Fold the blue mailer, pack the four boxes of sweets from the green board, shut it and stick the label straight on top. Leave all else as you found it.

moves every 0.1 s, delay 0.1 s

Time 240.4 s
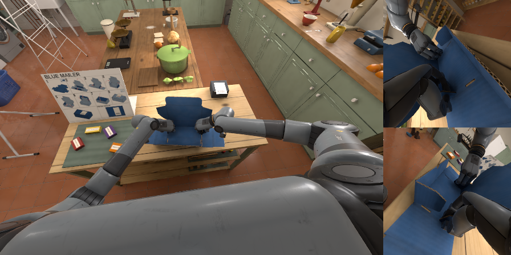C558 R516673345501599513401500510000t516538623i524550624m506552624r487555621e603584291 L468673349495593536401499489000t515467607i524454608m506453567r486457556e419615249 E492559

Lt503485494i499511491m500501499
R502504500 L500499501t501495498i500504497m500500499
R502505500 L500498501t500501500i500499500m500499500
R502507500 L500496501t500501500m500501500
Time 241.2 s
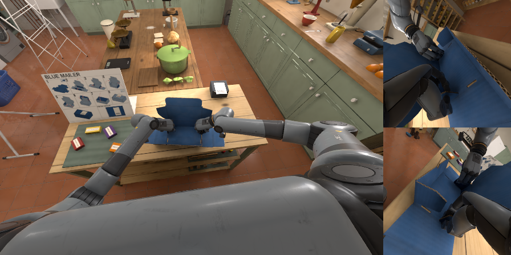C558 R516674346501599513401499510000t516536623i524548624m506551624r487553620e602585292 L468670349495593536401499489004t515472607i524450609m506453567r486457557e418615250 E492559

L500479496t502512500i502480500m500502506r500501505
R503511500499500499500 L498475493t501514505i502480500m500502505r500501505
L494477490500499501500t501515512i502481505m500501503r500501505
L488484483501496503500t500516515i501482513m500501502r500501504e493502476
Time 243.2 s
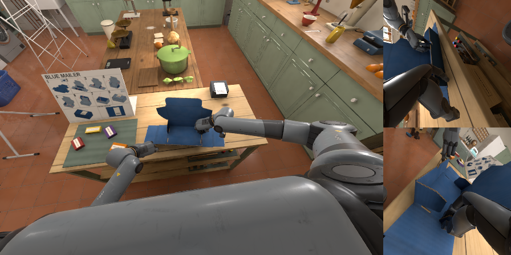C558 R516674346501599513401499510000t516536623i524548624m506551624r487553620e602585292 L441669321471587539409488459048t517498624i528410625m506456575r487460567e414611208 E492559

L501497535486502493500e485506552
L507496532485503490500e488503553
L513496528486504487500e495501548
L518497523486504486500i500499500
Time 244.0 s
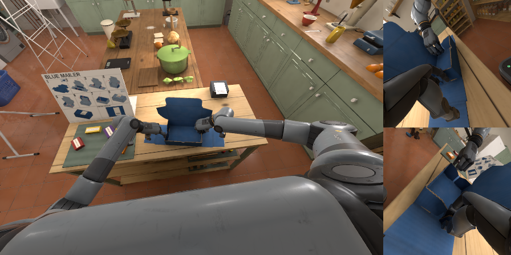C558 R516674346501599513401499510000t516536623i524548624m506551624r487553620e602585292 L455668336503600503404504472048t516498624i527410625m506456575r487460567e412613245 E492559

L527507493490505493500
L524509484493504497500
L519509480496503499500
L511506486i500498500
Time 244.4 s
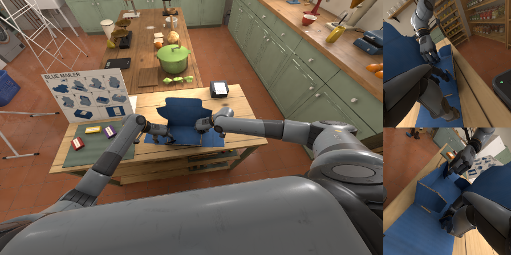C558 R516674346501599513401499510000t516536623i524548624m506551624r487553620e602585292 L465672328509599492403507478048t516498624i528409625m506456575r487460567e415614247 E492559

hold
Li500499500
hold
hold
hold
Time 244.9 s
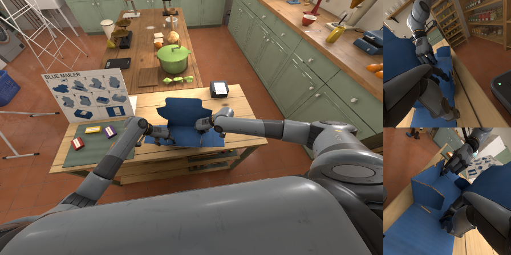C558 R516674346501599513401499510000t516536623i524548624m506551624r487553620e602585292 L466672328509599492403507478048t516498624i528409625m506456575r487460567e415614245 E492559

hold
hold
hold
Li500501500
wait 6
Li500502500
hold
hold
L493498514503500504500t501498498i500504497
L486493526505499507500t500494493i499509490
L486482529505500504500t500488485i499511485
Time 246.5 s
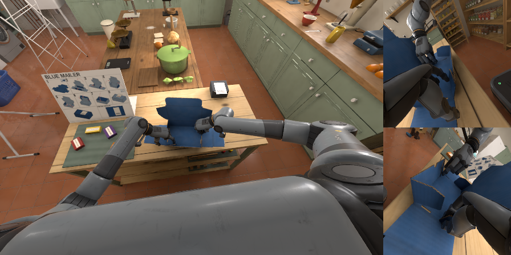C558 R516674346501599513401499510000t516536623i524548624m506551624r487553620e602585292 L463670333504600496403503477042t517494621i527415621m506456575r487460567e415613248 E492559

L490472525504503499500t500489486i499509488
L494463519503505496500t500497499i500501500
L497462511502506494500t501490499i499510497m500500498r500499498
L499478488500505498500t500500499i500500499m500500501r500499500
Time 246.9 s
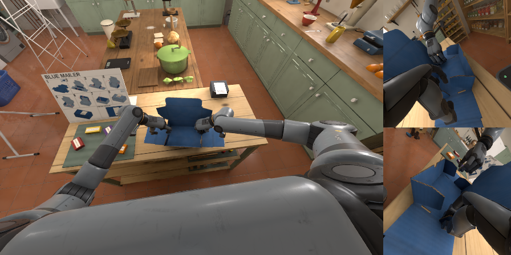C558 R516674346501599513401499510000t516536623i524548624m506551624r487553620e602585292 L460656340509600500402509484026t517483612i526425612m506456574r487460566e412610254 E492559

L501497464499503503500t501493497i500507497m500500499r500500499
L502508452499502506500t500503497i501496499m500500501r500500501e493506459
L502511453499502506500
L501522467498502504500r500500501
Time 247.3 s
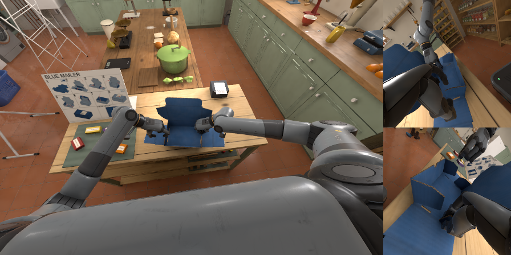C558 R516674346501599513401499510000t516536623i524548624m506551624r487553620e602585292 L460656322502600500401502487024t517482608i527425609m506456575r487459566e408611239 E492559

L501532486499501502500
R503511500 L501530501
L501520512
L501510518
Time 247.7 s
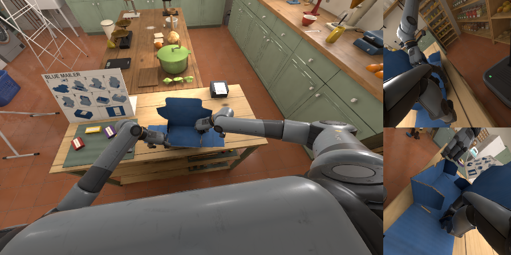C558 R516674346501599513401499510000t516536623i524548624m506551624r487553620e602585292 L460667319500600499401500488026t517483608i527424608m506456575r487459567e409612238 E492559

L499504517i500500501
L492501506
L484498495
L475495494
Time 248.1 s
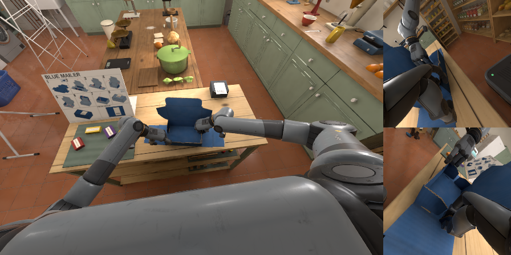C558 R515674346500599513401499510000t516536623i524548624m506551624r487553620e602585292 L458667323500600499401500488026t517483608i527424609m506456575r487459567e408612239 E492559

L471493501
L467493510
L466496517499500499500
L470504531500500496500
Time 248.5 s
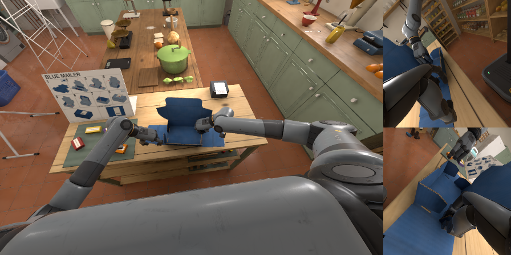C558 R516674346501599513401499510000t516536623i524548624m506551624r487553620e602585292 L445664324501600499401500488026t517483608i527424609m506456575r487459567e404608240 E492559

L475513543500500492500
L477516549501500490500
L480515546501500491500
L489509529501499495500
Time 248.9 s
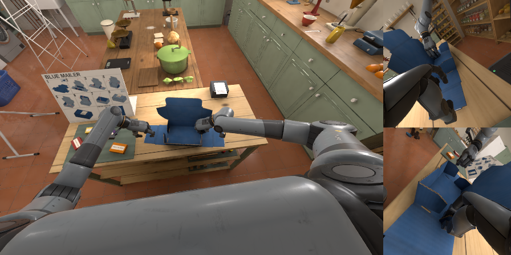C558 R516674346501599513401499510000t516536623i524548624m506551624r487553620e602585292 L434669344514599500402514489026t517483608i527424609m506456575r487459567e408605260 E492559

hold
L499502501
L498502500500500500500
R503511500 L499502501
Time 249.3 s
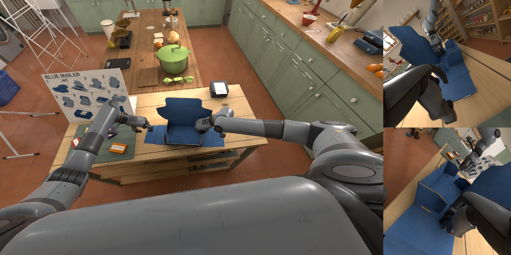C558 R516674346501599513401499510000t516536623i524548624m506551624r487553620e602585292 L433670346516599501402516488026t517483608i527424609m506456575r487459567e409604263 E492559

L501501502
L501502502
L501508502500500501500
L502513503
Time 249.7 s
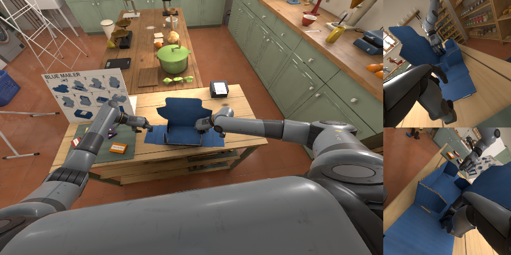C558 R516674346501599513401499510000t516536623i524548624m506551624r487553620e602585292 L433671346515599501402515488026t517483608i527424609m506456575r487459567e409604263 E492559

L503516503499500501500
L502515504
L501512503500500502500
L501509502
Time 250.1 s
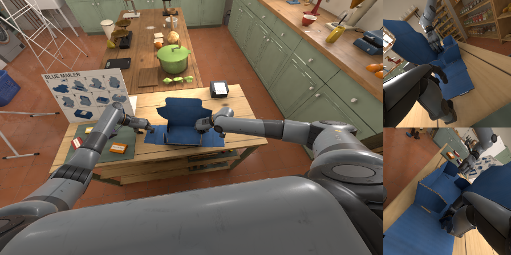C558 R516674346501599513401499510000t516536623i524548624m506551624r487553620e602585292 L433677347514599500402514488026t517483608i527424609m506456575r487459567e411604266 E492559

L501508501500501501500
L502507501500500501500
L506506501
L510505501499500500500
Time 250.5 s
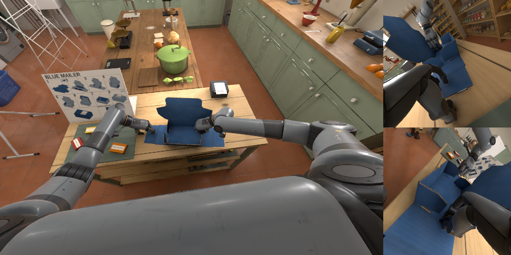C558 R516674346501599513401499510000t516536623i524548624m506551624r487553620e602585292 L434678347512599501401512489026t518483607i527424609m506456575r487459567e412605266 E492559

R503511500 L512505500
L511505500
L507502500500500496500t500501501
L504499500501500491500
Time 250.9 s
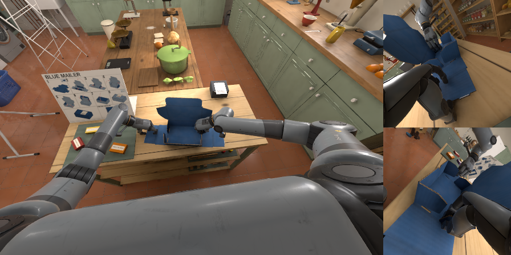C558 R516674346501599513401499510000t516536623i524548624m506551624r487553620e602585292 L437678347512599500401512489027t517484607i527424609m506456575r487459567e413606266 E492559

L503497500501500489500
L502496501500500490500
L502496501500500490500t501498500
L502495502501500490500t501498499
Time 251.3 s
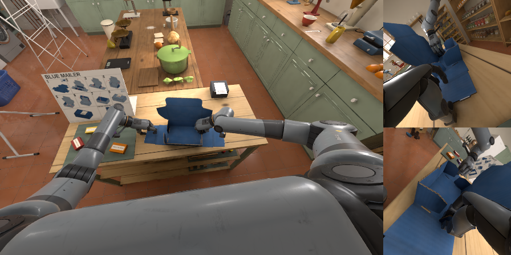C558 R516674346501599513401499510000t516536623i524548624m506551624r487553620e603585292 L438676347527596502404527489029t517485609i527424609m506456575r487459567e413605266 E492559

L502495501501500490500t501497499
L502495502501500490500
L502495502501500490500t501496498
L503494502501500491500
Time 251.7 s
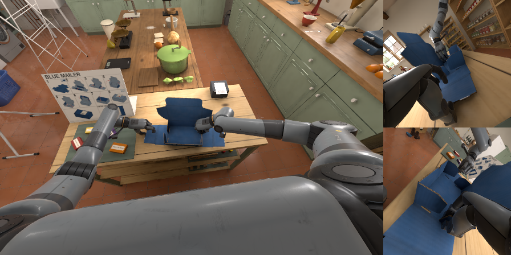C558 R516674346501599513401500510000t516536623i524548624m506551624r487553620e603585292 L438674347539592503408539490029t517485609i527424609m506456575r487459567e414604269 E492559

L503494502501500491500
L504493502501500492500t501496499
L506491502500500495500
L509488501
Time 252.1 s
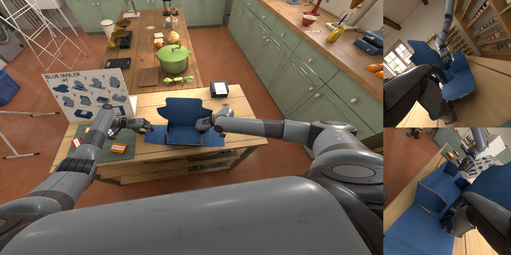C558 R516674346501599513401500510000t516536623i524548624m506551624r487553620e603585292 L438670347548587505413549491027t518484607i527424609m506456575r487459567e414603270 E492559

L514485501t500497499
L520483501500500500500
L527480501499500502500
L533479501499500503500t500498500
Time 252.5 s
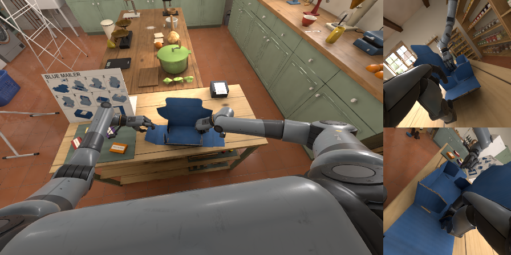C558 R516674346501599513401500510000t516536623i524548624m506551624r487553620e603585292 L445662346547588504412547491025t518481606i527424609m506456575r487459567e413607263 E492559

L533478501t500501501
L532478500500500501500t500502501
R503511500 L532482499
L534486499
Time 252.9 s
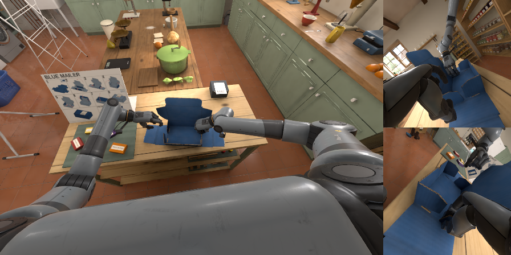C558 R516674346501599513401499510000t516536623i524548624m506551624r487553620e602585292 L459653345545589504411545491026t518482607i527424609m506456575r487459567e414610258 E492559

L535491501499499502500
L535497501499500504500
L533501500499500505500
L531504501499500506500
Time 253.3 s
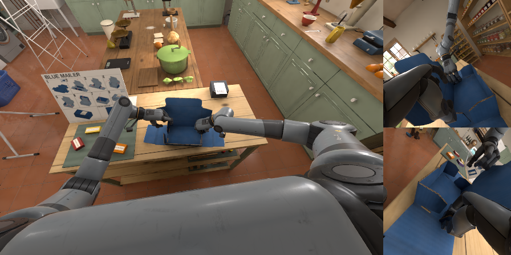C558 R516674346501599513401499510000t516536623i524548624m506551624r487553620e602585292 L473650345540592503409540490026t518483607i527424609m506456575r487459567e418612258 E492559

L528508501499500505500
L521509501500500504500
L498500502
L474489503
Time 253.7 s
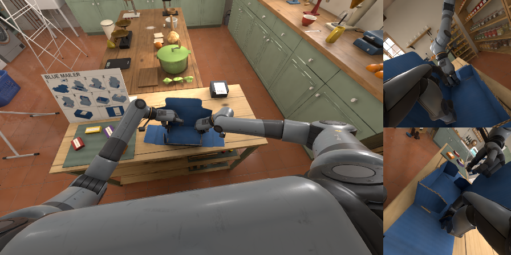C558 R515674346500599513401499510000t516536623i524548624m506551624r487553620e602585292 L480652344534594503407534490026t518483607i527424609m506456575r487459567e419612259 E492559

L461486503
R503511500 L458489504
L456494505
L452498505
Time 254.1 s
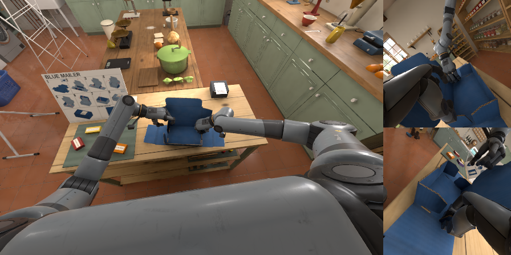C558 R516674346501599513401499510000t516536623i524548624m506551624r487553620e602585292 L465647345534594503407535490026t518483607i527424609m506456575r487459567e413609258 E492559

L450502503499501501500
L450504501499502501500
L450505499499503501500
L452506498499503502500
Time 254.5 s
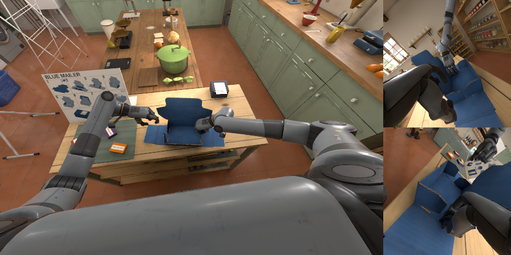C558 R516674346501599513401499510000t516536623i524548624m506551624r487553620e602585292 L443647345534594502406534491026t518483607i527424609m506456575r487459567e406604259 E492559

L452507497500503502500
L455507497500503502500
L472505499
L491502501499501501500
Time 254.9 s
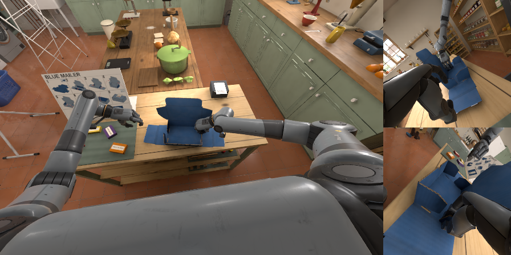C558 R516674346501599513401499510000t516536623i524548624m506551624r487553620e603585292 L423650343532595501405532495026t518483607i527424609m506456575r487459567e402600261 E492559

hold
L501501502
L502505503500500501500
L510520505500498503500
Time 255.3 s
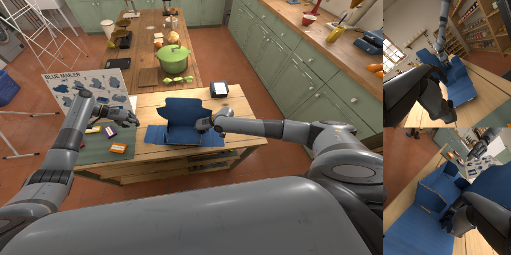C558 R516674346501599513401499510000t516536623i524548624m506551624r487553620e602585292 L423650343531595500405531496026t518483607i527424609m506456575r487459567e402600261 E492559

L520535508499497505500
L525543509499496507500
L523542509499496507500
L517535506499497505500
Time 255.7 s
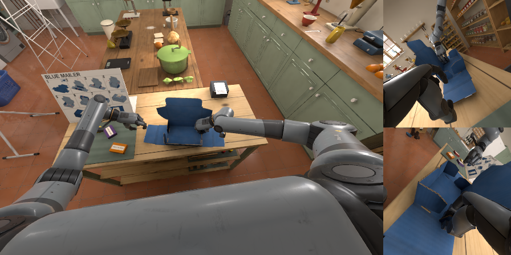C558 R516674346501599513401499510000t516536623i524548624m506551624r487553620e602585292 L431664346524597501403524491026t518483607i527424609m506456575r487459567e409604263 E492559

L510528504500498504500
L505523502500499503500
L504520501500500502500
L506513501
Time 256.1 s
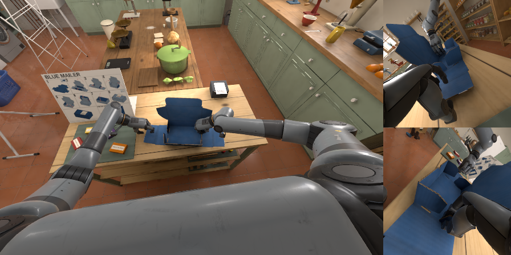C558 R516674346501599513401499510000t516536623i524548624m506551624r487553620e602585292 L435677347519598500402518489026t518483607i527424609m506456575r487459567e413605266 E492559

L508505501500500499500
L510502501500500498500
L510501501500500497500
L506500501501500495500t499501501
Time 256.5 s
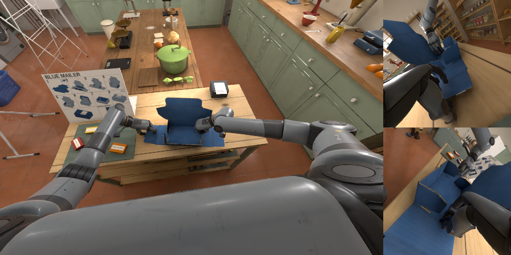C558 R516674346501599513401499510000t516536623i524548624m506551624r487553620e602585292 L438677347521598501403521489026t518483607i527424609m506456575r487459567e414606266 E492559

L502498501501500492500
L500496501501500491500
L499495502501500490500
L499495502501500490500
